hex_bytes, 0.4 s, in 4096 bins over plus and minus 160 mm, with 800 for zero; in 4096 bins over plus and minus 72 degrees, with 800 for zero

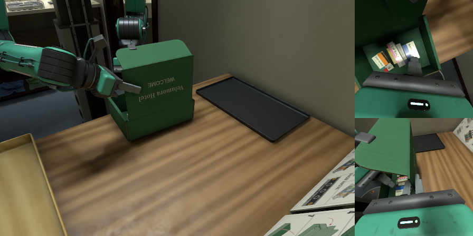R -112 333 574, 73 51 47, 58 -8 -81, 8. L -139 413 674, 3 92 -38, -100 2 -5, 0. Base. Camera 1279, 2 61 80, 100 -4 0

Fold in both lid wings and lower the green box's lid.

805800808800800800FFF4F13F750A76B861A6BFFB800800800
